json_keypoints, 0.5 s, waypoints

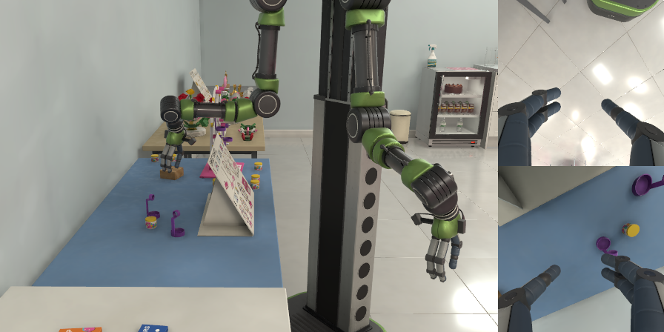R 386 -410 174, 17 -4 -98, 81 57 11, 59, tips 0 -39 145, 12 37 146, -12 37 146. L 169 611 129, -1 9 -100, -99 -13 0, 59, tips 0 39 145, 12 -37 146, -12 -37 146. Base. Camera 1165 1190 706, -55 -78 -29, -82 58 0
{"right": {"points": [365.7, -404.5, 292.5, 353.7, -432.3, 169.9, 418.0, -387.1, 178.8], "thumb": [0.0, -38.9, 145.0], "index": [11.5, 37.4, 146.2], "middle": [-11.5, 37.2, 146.4]}, "left": {"points": [170.2, 600.2, 248.1, 129.5, 605.5, 128.7, 207.7, 616.1, 128.5], "thumb": [0.0, 38.7, 144.9], "index": [11.5, -37.4, 146.2], "middle": [-11.5, -37.2, 146.5]}, "base": [0.0, 0.0, 0.000]}

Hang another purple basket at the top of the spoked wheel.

{"right": {"points": [450.2, -343.9, 239.4, 436.7, -389.4, 122.2, 498.7, -339.5, 122.8], "thumb": [0.0, -39.1, 145.0], "index": [11.5, 37.7, 146.2], "middle": [-11.5, 37.9, 146.4]}, "left": {"points": [169.1, 599.8, 248.4, 129.1, 605.4, 128.7, 207.3, 615.4, 129.0]}, "base": [0.2, -0.5, 0.000]}
